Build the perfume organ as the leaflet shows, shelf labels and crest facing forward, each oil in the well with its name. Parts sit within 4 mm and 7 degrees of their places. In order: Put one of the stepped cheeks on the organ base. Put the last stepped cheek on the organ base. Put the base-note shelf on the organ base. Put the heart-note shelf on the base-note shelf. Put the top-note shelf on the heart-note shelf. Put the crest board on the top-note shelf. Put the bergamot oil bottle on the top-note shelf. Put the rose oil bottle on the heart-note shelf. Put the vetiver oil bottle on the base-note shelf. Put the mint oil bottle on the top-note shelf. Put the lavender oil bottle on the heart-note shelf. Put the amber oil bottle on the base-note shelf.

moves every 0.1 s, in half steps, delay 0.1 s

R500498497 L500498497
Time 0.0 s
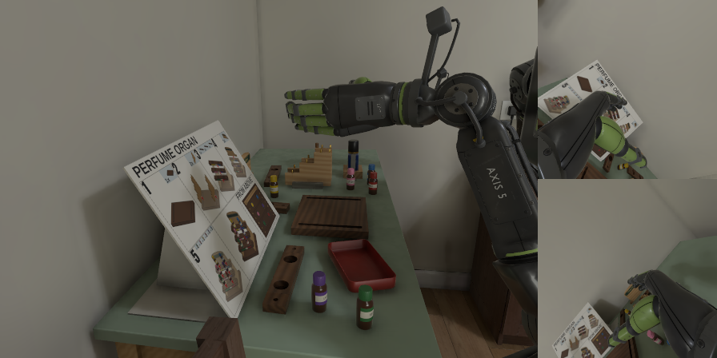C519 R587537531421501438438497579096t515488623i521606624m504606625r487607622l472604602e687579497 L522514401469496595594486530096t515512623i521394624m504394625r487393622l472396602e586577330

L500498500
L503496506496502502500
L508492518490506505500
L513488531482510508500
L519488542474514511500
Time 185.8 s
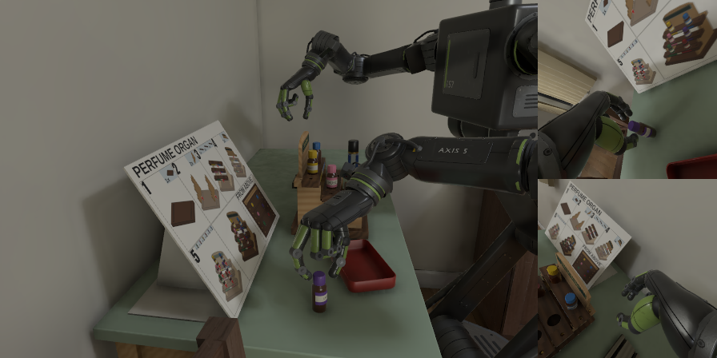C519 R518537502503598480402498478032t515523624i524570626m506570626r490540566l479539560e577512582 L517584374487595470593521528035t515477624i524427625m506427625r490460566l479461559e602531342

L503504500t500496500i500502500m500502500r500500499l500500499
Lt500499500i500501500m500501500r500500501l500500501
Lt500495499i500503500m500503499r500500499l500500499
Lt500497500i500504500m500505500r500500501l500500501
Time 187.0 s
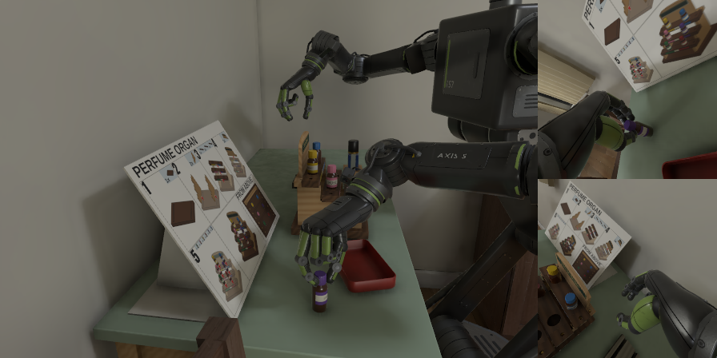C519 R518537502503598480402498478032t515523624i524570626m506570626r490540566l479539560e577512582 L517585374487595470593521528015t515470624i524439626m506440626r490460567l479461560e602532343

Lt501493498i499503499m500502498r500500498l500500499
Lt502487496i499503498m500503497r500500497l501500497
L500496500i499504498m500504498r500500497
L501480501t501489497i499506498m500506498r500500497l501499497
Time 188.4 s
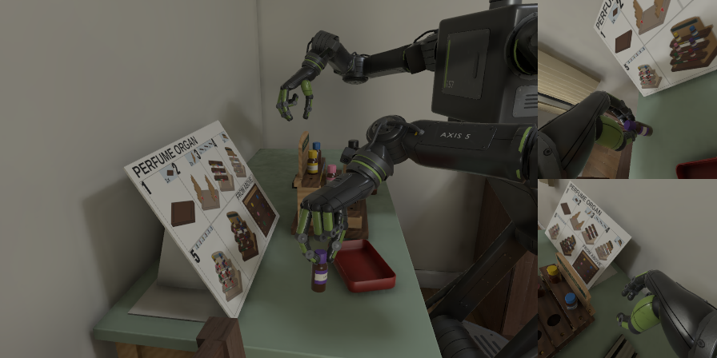C519 R518537502503598480402498478032t515523624i524570626m506570626r490540566l479539560e577512582 L517575374488595470593521528013t515469624i524441625m506441625r490459557l478459552e602529341

L503480511501508499500t501490498i499505499m500504499r499499499l500499499e496486496
L507462525501516496500t501491498e495478493
L511458538503524494500i499504499m500503499r499499499
L512464549504532490500t501492498
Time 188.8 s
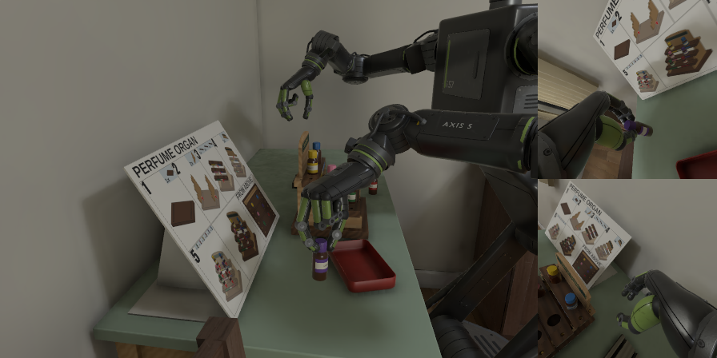C519 R517537502503598480402498478032t515523624i524570626m506570626r490540566l479539560e577513582 L518570378487595472596519521013t515469624i524440626m507441626r490458556l478458551e601527341

L512468552504536490500r500499500
L512470552504536493500
L513472553505536491500
L513472553505536491500l501501501
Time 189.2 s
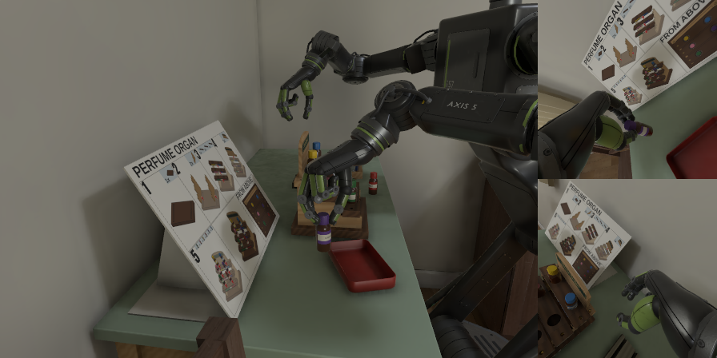C519 R518537502503598480402498478032t515523624i524570626m506570626r490540566l479539560e577512582 L521564389487597477599512495013t515469624i524440626m507441626r490457556l478458551e601523340

L512472555504536493500
L511474553504536496500t501493498r500500501
L512474552505536494500
L513474553505536494500
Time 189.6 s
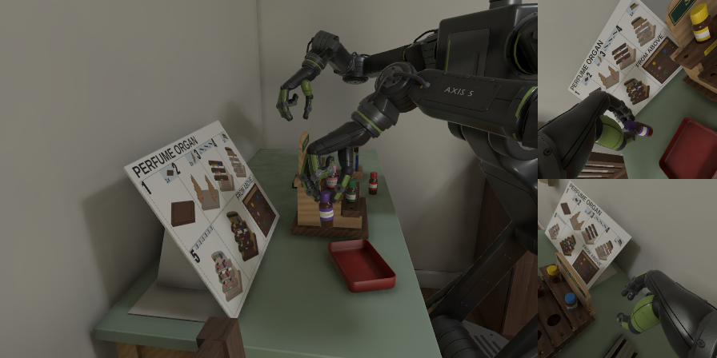C519 R518537502503598480402498478032t515523624i524570626m506570626r490540566l479539560e577512582 L523559401487598484594507468013t516469624i524440626m507441625r490457557l478459552e599521340

L513474553504536496500t501492498
L513476553504536496500
L512476552504536496500e476490508
L512474552506536497500
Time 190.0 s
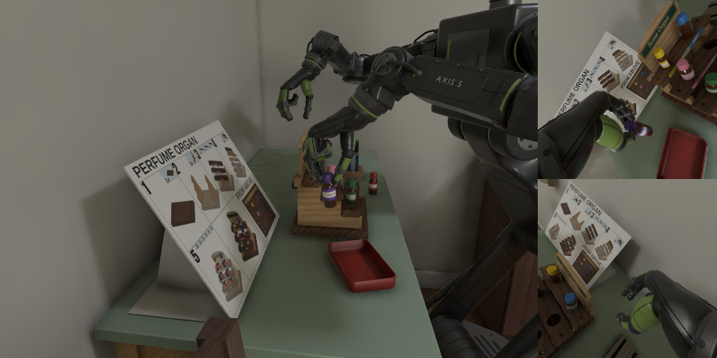C519 R518537502503598480402498478032t515523624i524570626m506570626r490540566l479539560e577512582 L526554413487599490582505444013t516469624i524440626m507441625r490457557l479459552e595520341

L512474552504536498500
L513474553504538498500
L513474553504538498500
L512476552504536498500
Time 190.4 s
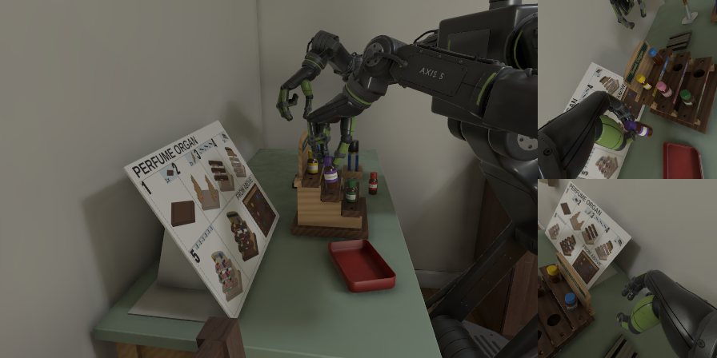C519 R518537502503598480402498478032t515523624i524570626m506570626r490540566l479539560e577513582 L528549425487599496563506423013t516469624i524440626m507441625r490457557l479459552e589519344

L512476552504536501500
L513474553504536501500
L513474553504536501500
L513476553504538501500
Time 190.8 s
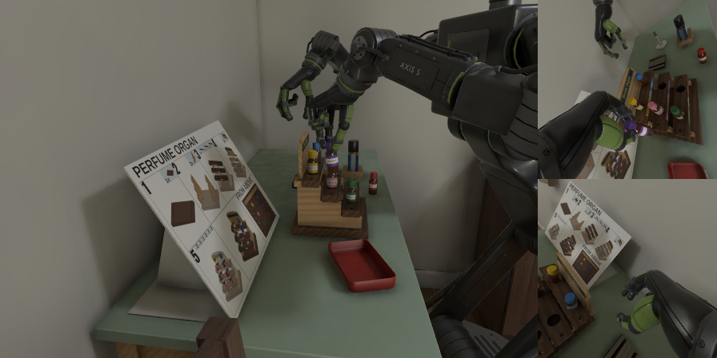C519 R518537503503598480402498478032t515523624i524570626m506570626r490540566l479539560e577513582 L531544437486599503540508409013t516469624i524440626m507441625r490457557l479459552e582519349

L512476552504538501500
L512476552503536503500
L513478550504536504500
L513480550504536504500
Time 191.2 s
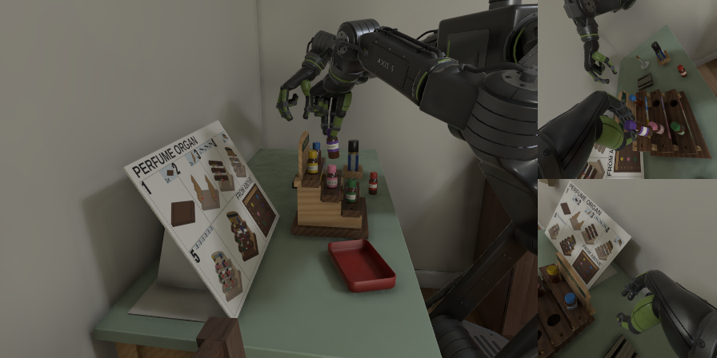C519 R517537503503598480402498478032t515523624i524570626m506570626r490540566l479539560e577513582 L533539449487599509512510401013t516469624i524440626m507441625r490457557l479459552e574519357

L512480552504536504500
L513482553503536506500
L515486552503536506500
L513492550503536506500e469498548
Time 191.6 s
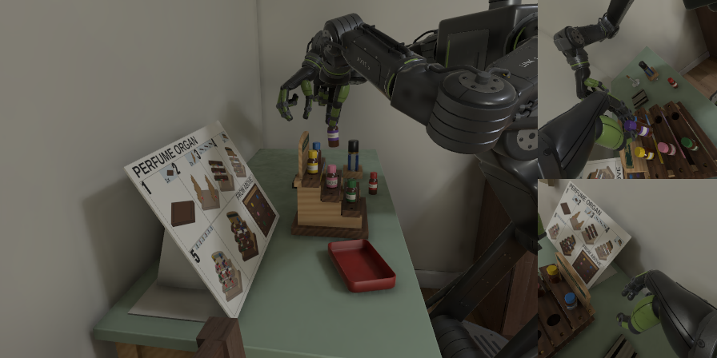C519 R517537503503598480402498478032t515523624i524570626m506570626r490540566l479539560e577513582 L536535461486598515484513402013t516469624i524440626m507441625r490457557l479459552e566520366

L513500550505536507500e474502546
L513512548505534507500
L510544536503526506500
L507572522502516504500
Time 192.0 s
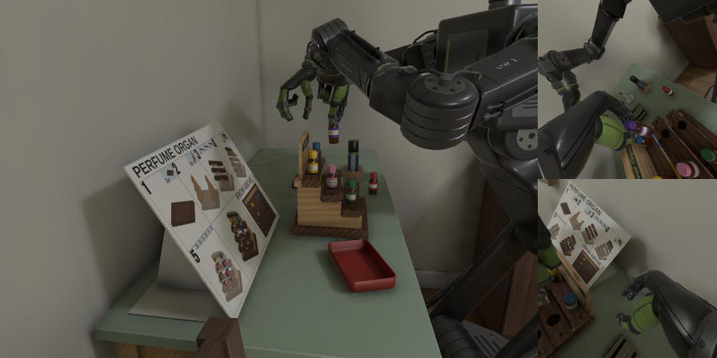C519 R518537503503598480402498478032t515523624i524570626m506570626r490540566l479539560e577513582 L538537472487597521459514410013t516469624i524440626m507441625r490457557l479459552e560520377

L506578508
L503568500501502501500
L503548497
L503532497
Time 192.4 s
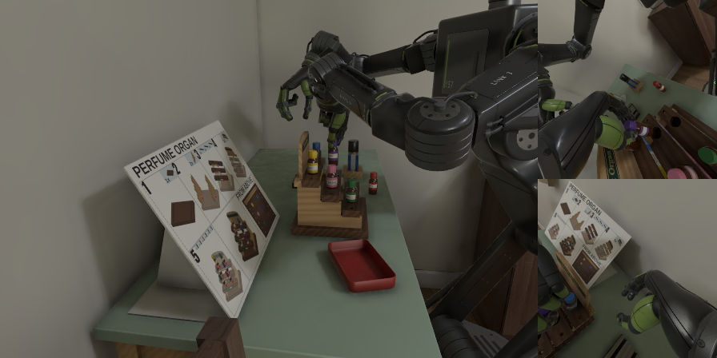C519 R518537503503598480402498478032t515523624i524570626m506570626r490540566l479539560e577513582 L539554474487597522454514412013t516469624i524440626m507441625r490457557l479459552e563529379

L501514499
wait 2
L503498497
hold
Lt502492498i500503499m499502499
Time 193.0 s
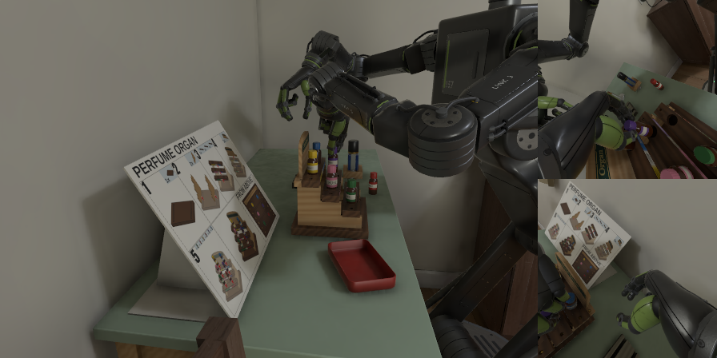C519 R518537503503598479402498478032t515523624i524570626m506570626r490540566l479539560e577513582 L539557474486596522454514412013t516469624i524440626m507441625r490457557l479459552e564532379

hold
hold
hold
hold
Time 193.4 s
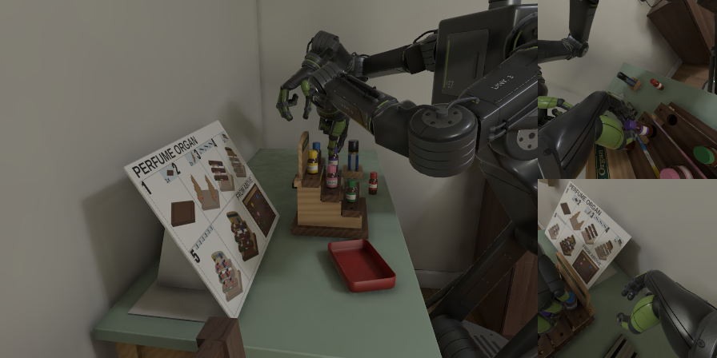C519 R518537503503598479402498478032t515523624i524570626m506570626r490540566l479539560e577513582 L539557474486596522454514412013t517468624i525440626m506441625r490457557l479459552e564532379

Lt500495499i499503499m500501500r500501501l500500501
L503498497
Lr500501501l500501501
Lr500500501l501501501
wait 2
L504504498501500501500
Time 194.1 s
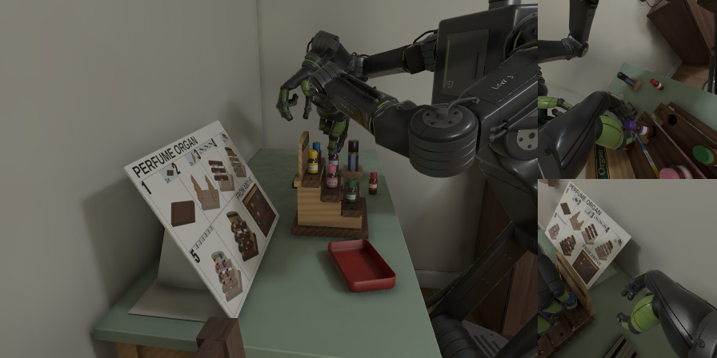C519 R518537503503598479402498478032t515523624i524570626m506570626r490540566l479539560e577513582 L539557474486596522454514412014t516469625i524439626m506440626r490458559l479460553e564532379

L506510497
L504512496503500500500
L503510497
L501508499
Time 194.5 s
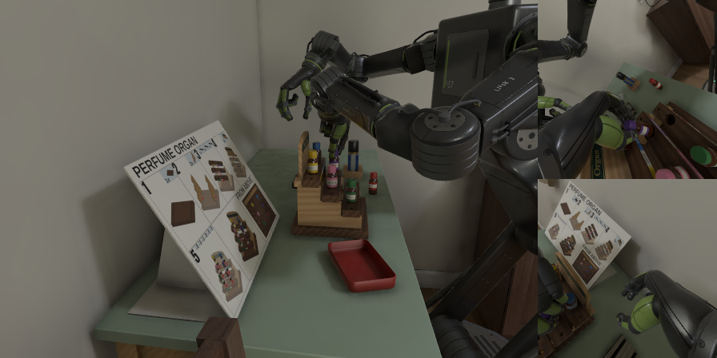C519 R518537503503598479402498478032t515523624i524570626m506570626r490540566l479539560e577513582 L539559474486596524454515413014t516469625i524439626m506440626r490458559l479460554e565533378

L501508499
L501510499
L501510499
L501508499
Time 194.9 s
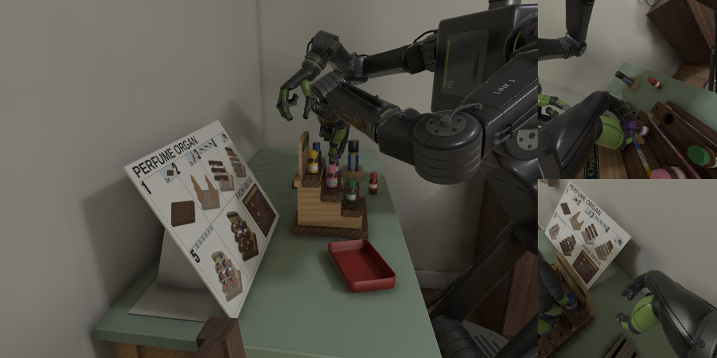C519 R518537503503598479402498478032t515523624i524570626m506570626r490540566l479539560e577513582 L539561474486596524454515413014t516469625i524439626m506440626r490458559l479460554e566535378

L503508497
hold
hold
Lt500494498i499504499m501502499
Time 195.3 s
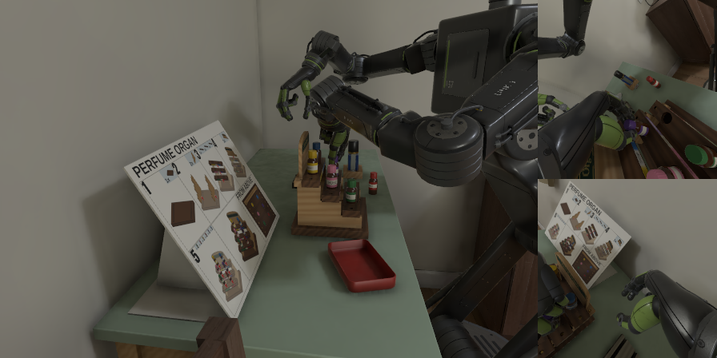C519 R518537503503598480402498478032t515523624i524570626m506570626r490540566l479539560e577513582 L539563474486596524454515413013t516468624i524439626m506440626r490458559l479460554e566535378

Lm501503499
Lt500493498i499505499r500500499l500499499
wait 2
Lt500497499i499502499m500502499
Lt501500500i500499500m499500500r500500501l500501501
Lt500502500i500498500m500498500
Lt500504500i500496500m500495500
Lt500509500i500490499m501489499r500501502l501500501
Lt500507500i500492499r500500502l500500502
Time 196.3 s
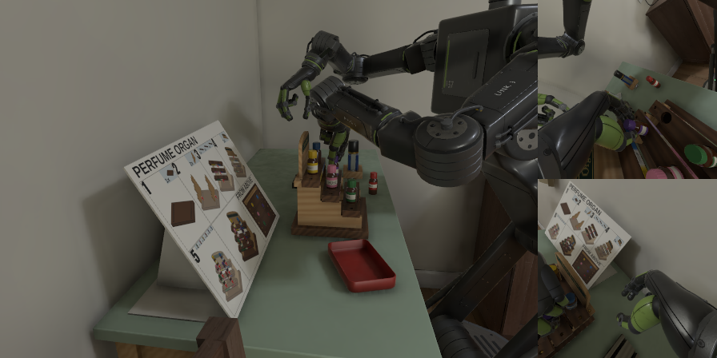C519 R517537503503598479402498478032t515523624i524570626m506570626r490540566l479539560e577513582 L539563474486596524454515413017t516470624i524437626m506438626r490458559l478460554e566536378

Lt500504500i500495500m500495500r500500503
Lr500500503l500500502
L503490500i500501500
L503480500r500500502l500500502
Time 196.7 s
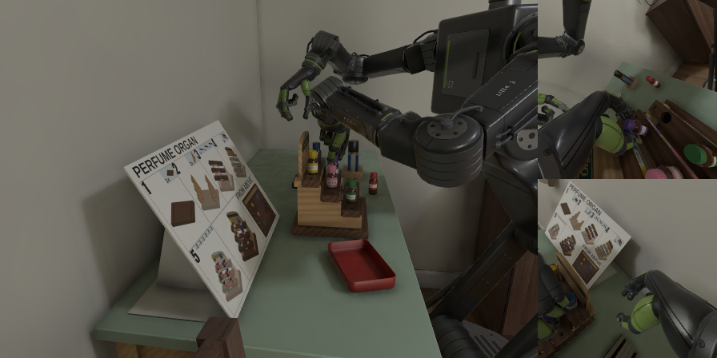C519 R518537503503598479402498478032t515523624i524570626m506570626r490540566l479539560e577513582 L539563474486596524454515413032t516477624i524429626m507429625r490458562l478460556e566536378

L503468500r500500502e491480498
L503462497l500500502
L506456500500502500500r500501501
L513452507501506501500r500501501
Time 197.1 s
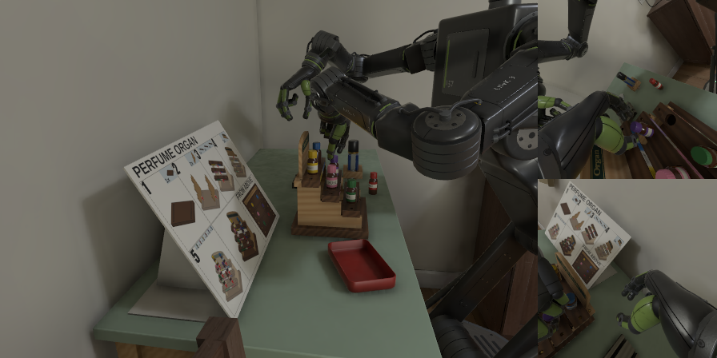C519 R517537503503598479402498478032t515523624i524570626m506570626r490540566l479539560e577512582 L539558474486596524454515413032t516477624i524430625m507430626r490459565l478460558e565532378

L526466522502514504500t499504500i500496500m500496500l501501501
L545500539502526507500
L557526547502534510500
L560536550503534511500
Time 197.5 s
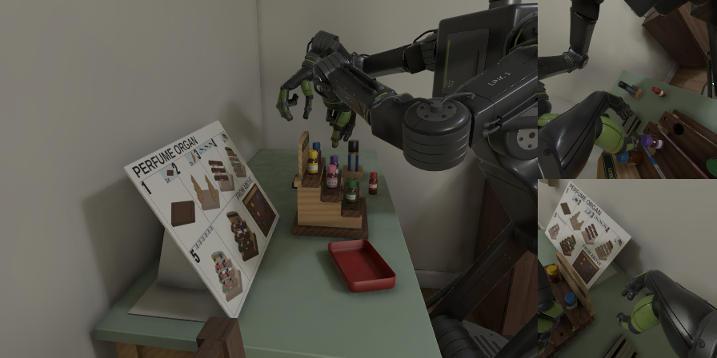C519 R518537503503598480402498478032t515523624i524570626m506570626r490540566l479539560e577512582 L545552479486595526444514419037t515479624i524427625m507427626r490460566l479461559e562530382

L560538550505534513500
L560540547505534513500
L561542548502534513500
L560540550502534513500
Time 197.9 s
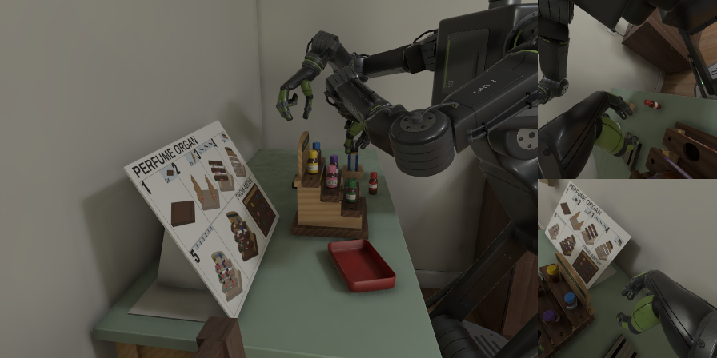C519 R518537503503598479402498478032t515523624i524570626m506570626r490540566l479539560e577512582 L558561490486593532423510437039t515481624i524426625m507426626r490460566l479461559e561536392

L559540549502534513500
L556540546502532513500e499512551
L545536536503524511500e500510541
L531532523502516507500
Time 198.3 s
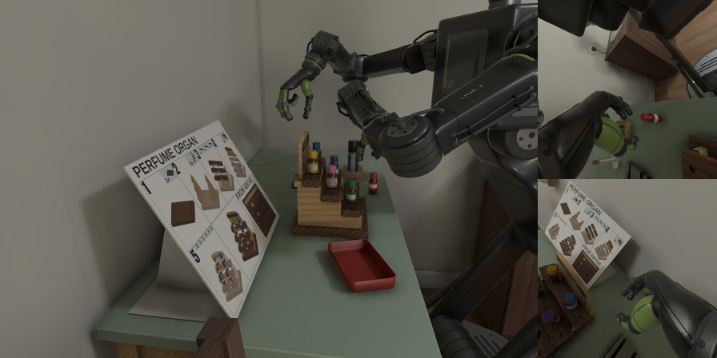C519 R518537503503598479402498478032t515523624i524570626m506570626r490540566l479539560e577512582 L570570501485592537409502458039t515481624i524426625m507426626r490460566l479461559e561540403

L516522509502508504500
L506508503
hold
hold
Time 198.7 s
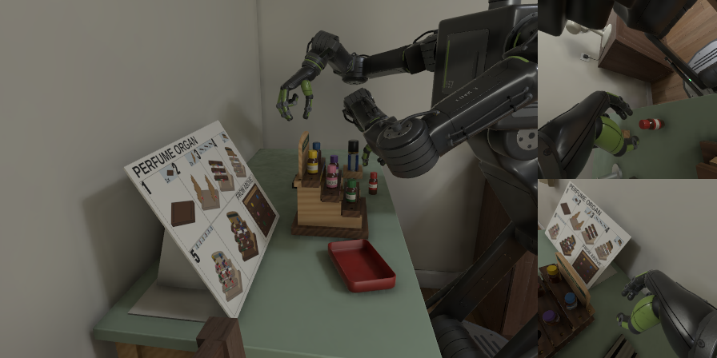C519 R518537503503598479402498478032t515523624i524570626m506570626r490540566l479539560e577513582 L574575505485591539406499465039t515481624i524426625m507426626r490460566l479461559e562542407

hold
hold
L503522497500502500500t500497500i499501500m500502499
L503544497t501493499i499503500m500504499r500500499l500500499
L503546497t500498500i500501500m500501500r500500501l500500501
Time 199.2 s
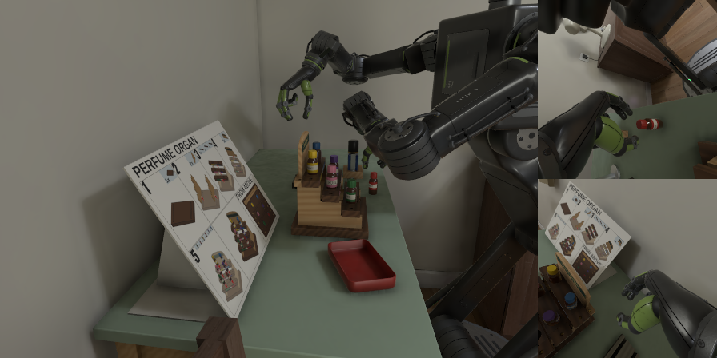C519 R518537503503598479402498478032t515523624i524570626m506570626r490540566l479539560e577513582 L574579505485591539406500466037t515479624i524427625m507427625r490460566l479461559e563542407

L503534497500500500500t500495500i500502500m500502500r500500499l500500499
L503518497t500501500m499500500r500500501l500500501
Lt500496499i500503499m500503499r500500499l500500499
Lt500499500i500501500m500501500r500500501l500500501
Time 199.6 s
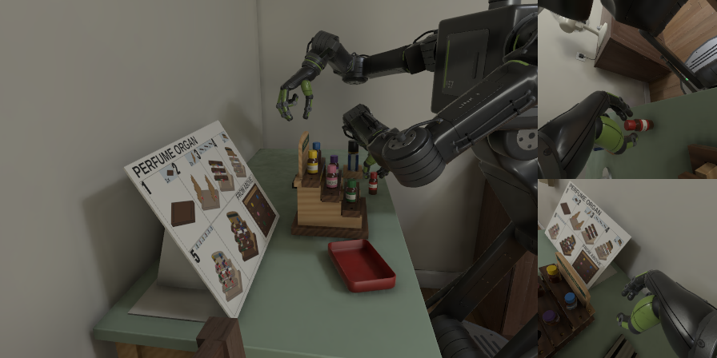C519 R518537503503598480402498478032t515523624i524570626m506570626r490540566l479539560e577513582 L575585505486591539406500466031t515475624i524429625m506429625r490460566l479461559e565546407

Lt500495500i500502500m500502500r500500498l500500499
Lt500498501i500503501m500503501r500500501l500500501
Lt500498501i500504501m500504501
L501498499t500498500i500504500m500504500r500500501
Lt500496500i500506500m500505500
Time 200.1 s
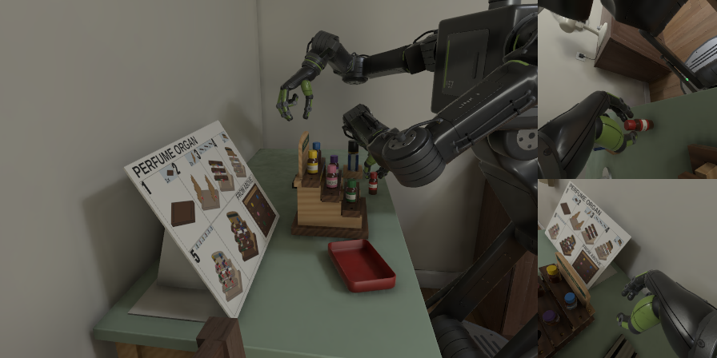C519 R518537503503598479402498478032t515523624i524570626m506570626r490540566l479539560e577513582 L574585505486591539406500466024t515472624i524433626m506433625r490460566l478461560e565546407

Lt500496500i500506500m500505500
Lt500497500i500506500m500505500
Lt500501500i500502500m500505500
Lt500498499i500503499m500501499
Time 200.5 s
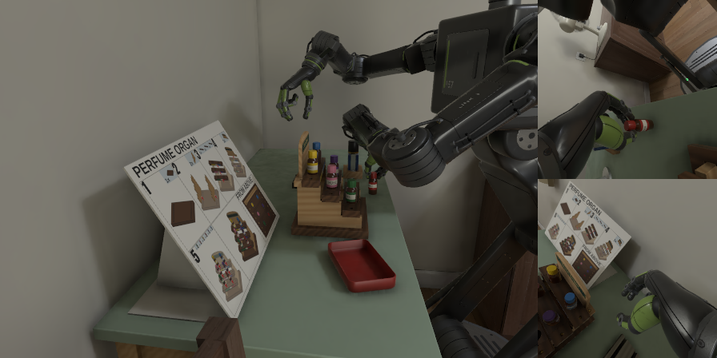C519 R518537503503598479402498478032t515523624i524570626m506570626r490540566l479539560e577513582 L574585505486591539406500466016t515469625i524438626m506438626r490460566l478461560e565546407

Lt500493498i499504499m500501499r500500499l501500499
Lt501488497i499505498m500503498r500500497l501500497
Li499505498
L501494499i499506498m500505498r500500497l501500497
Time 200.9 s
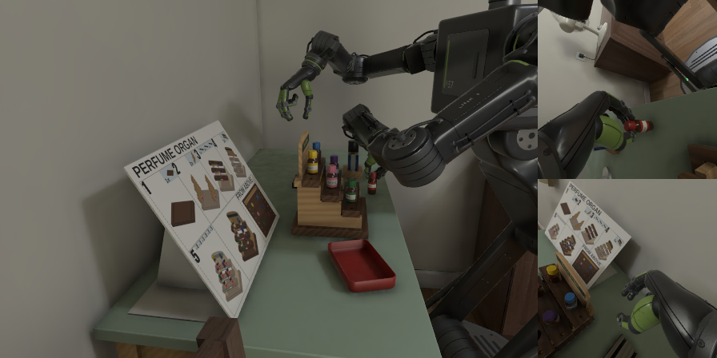C519 R517537503503598479402498478032t515523624i524570626m506570626r490540566l479539560e577513582 L574585505486591539406500466014t515468624i524440626m506439625r490460565l479461559e565546407

L501480499r500500497l501500497
L503464500t501490497r500500497
L503454500r500500497l500500498
L501452499t501489497r500500497l500500498
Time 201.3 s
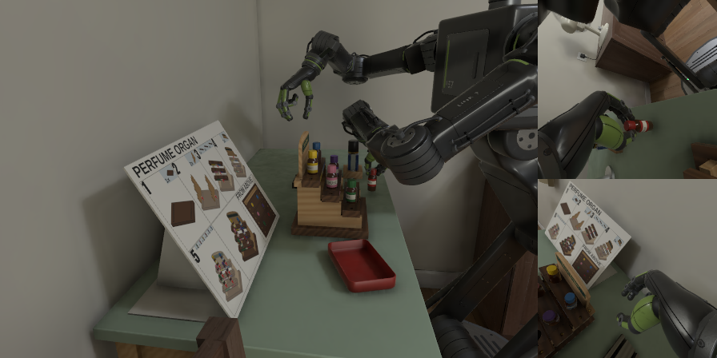C519 R518537503503598479402498478032t515523624i524570626m506570626r490540566l479539560e577513582 L574582505486591539406500466013t515468624i524440626m507439625r491460561l479461555e564544407

L501470499l500500498
L503490497i499507498r499499498l500499498
hold
hold
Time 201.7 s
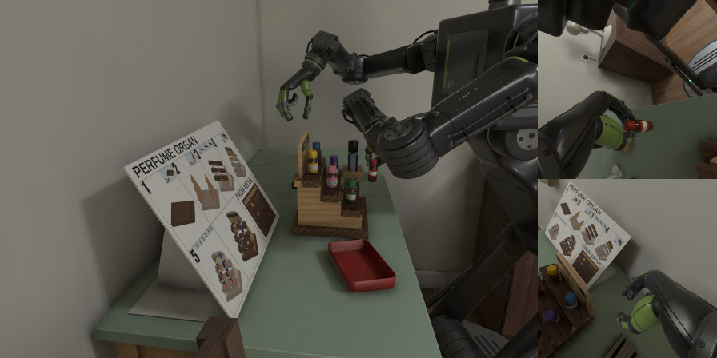C519 R518537503503598479402498478032t515523624i524570626m506570626r490540566l479539560e577513582 L574575505486591539406500466013t515468624i524440626m507439625r490460558l479461553e562542407

Lt502489497m499505498r500499499l500499499
hold
hold
L500474497t501490497i499506498m500504498r500499499l500499499
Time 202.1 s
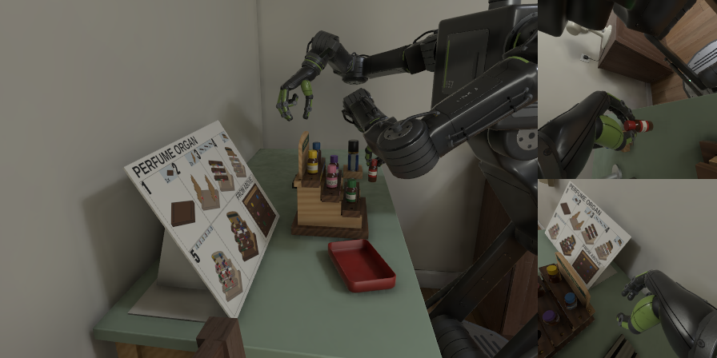C519 R518537503503598479402498478032t515523624i524570626m506570626r490540566l479539560e577513582 L574575505486591539406500466013t515468624i524440626m506439625r490459557l478459551e562542407

L497452492499496499500t501491498
L485446472498484496500t501492498i499505498m500503499r500499499
L471454452498474496500r500499499
L464468439497468497500i499504499r500499500
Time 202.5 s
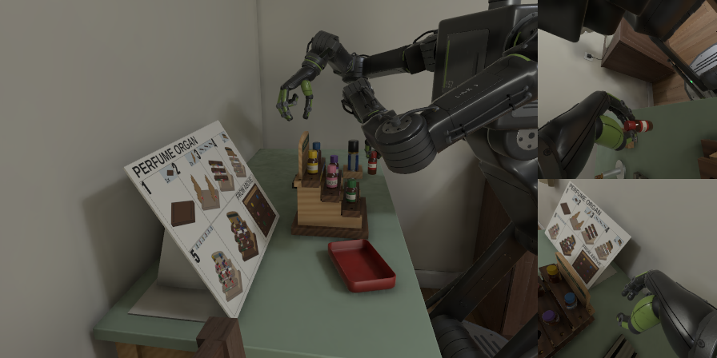C519 R518537503503598479402498478032t515523624i524570626m506570626r490540566l479539560e577513582 L572568502485591538408501461013t515468624i524440625m506440625r490458556l478458551e561539405

L462480435497466497500t501492498l500500501
L461488434497464497500
L461492436499464499500m500503499e517488429
L461494436499464499500
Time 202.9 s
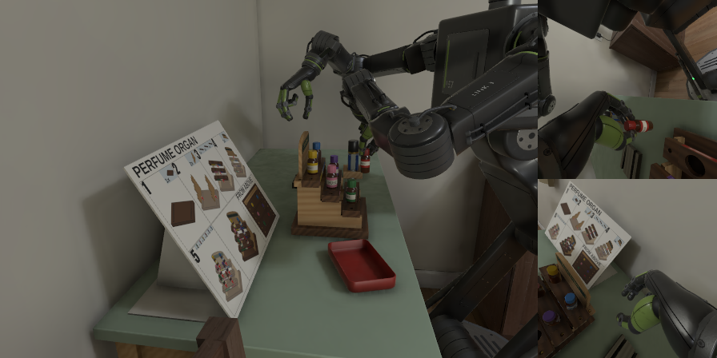C519 R517537503503598480402498478032t515523624i524570626m506570626r490540566l479539560e577513582 L563563488478592531421502439014t515468624i524440626m506439625r490457556l478458551e562537390

L462494438499464499500t501493498r500500501
L465498441500466500500
L470500447500472500500
L483512468500484500500
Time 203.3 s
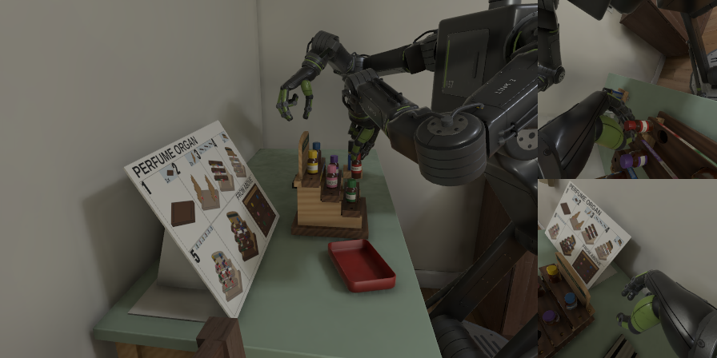C519 R518537503503598479402498478032t515523624i524570626m506570626r490540566l479539560e577512582 L554562475471593524440502420014t515468624i524439626m506439625r490457557l478458551e567535375

L497520489
L501514499
hold
hold
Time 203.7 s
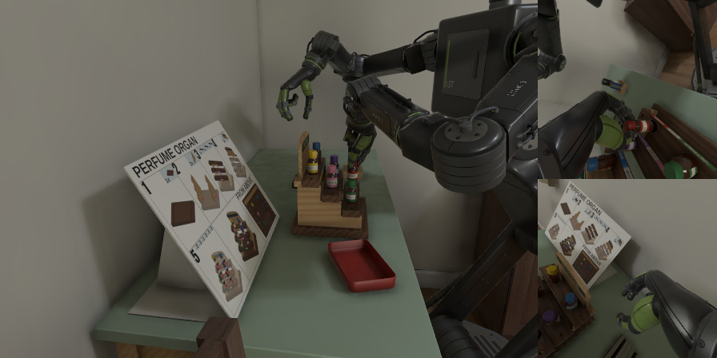C519 R518537503503598480402498478032t515523624i524570626m506570626r490540566l479539560e577512582 L551565471470593522446502416014t515468624i524440626m506439625r490457557l478458552e570536371

hold
hold
L503504497500500503500
L503510497
L504512498500498503500
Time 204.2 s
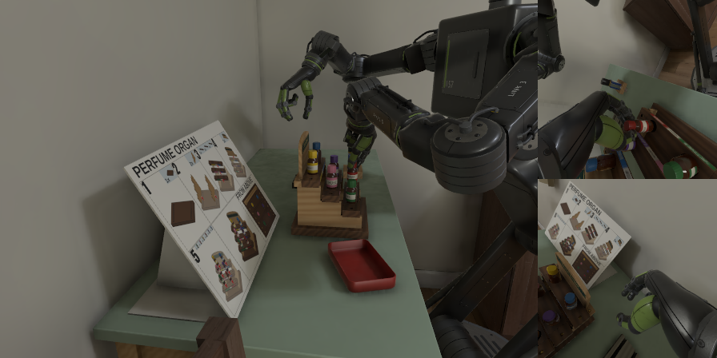C519 R518537503503598480402498478032t515523624i524570626m506570626r490540566l479539560e577512582 L552566471469592522446502416014t515468624i524440626m506439625r490457557l478458552e570536371

L501510499
L501508499
L501508499
L501510499
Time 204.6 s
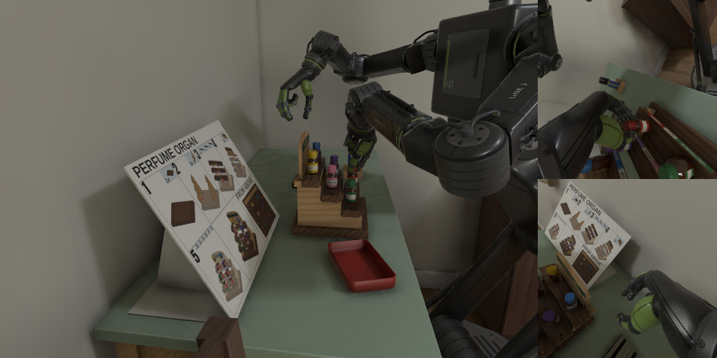C519 R518537503503598480402498478032t515523624i524570626m506570626r490540566l479539560e577512582 L552569471468592522447501415014t515468624i524440626m506439625r490457557l478458552e571537371

L501510499
L501510499
L503508500
hold
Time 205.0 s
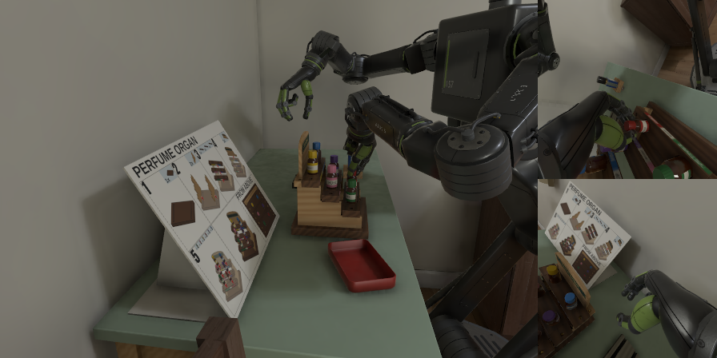C519 R518537503503598479402498478032t515523624i524570626m506570626r490540566l479539560e577512582 L551571471468592522447501415014t515468624i524440626m506439625r490457557l478458552e572539371

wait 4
L503502497t501496499i499502499m500501499
Lt500501500i500501500m500501500
Lt500502500i500498500m500498500
Lt500504500i500496500m500496500
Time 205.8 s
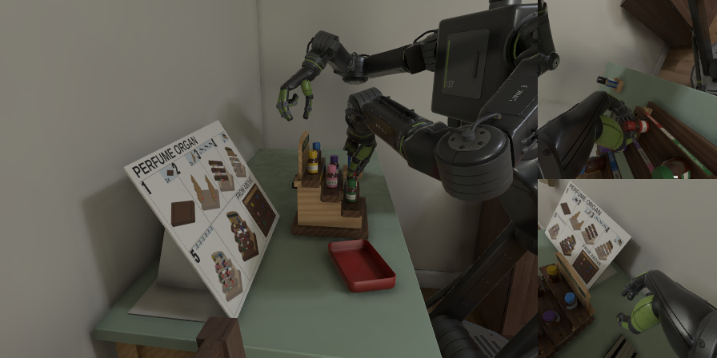C519 R518537503503598479402498478032t515523624i524570626m506570626r490540566l479539560e577512582 L551572471468592522447501416015t515469624i524439626m506439625r490457557l478458552e572539371

Lt500508500i500489500m500491500r500500502l500500501
Lt500506500i500491500r500502504l501503503
Li500495500r500500504l500501503
Lm500499500r500502505l501502505
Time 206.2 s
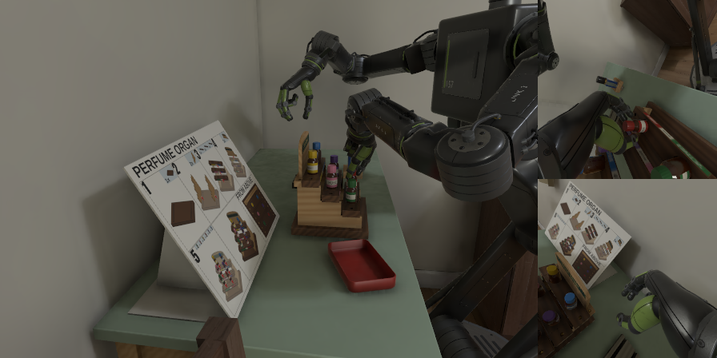C519 R517537503503598479402498478032t515523624i524570626m506570626r490540566l479539560e577512582 L551572471468592522447501415031t514476624i524430626m506430625r490458560l478460554e573539371

L501490499r500501505
L503480500i500501500r500502503l501501504
L503470500r500500502
L501464499
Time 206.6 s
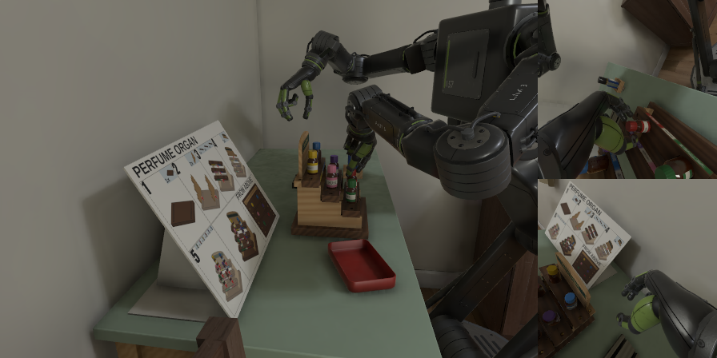C519 R518537503503598480402498478032t515523624i524570626m506570626r490540566l479539560e577512582 L552569471468592522447501415032t514477624i524430626m506430625r490460565l479461559e572538371

L501456493500498500500
L501446479501494501500
L500440459501488501500
L499436439501484501500
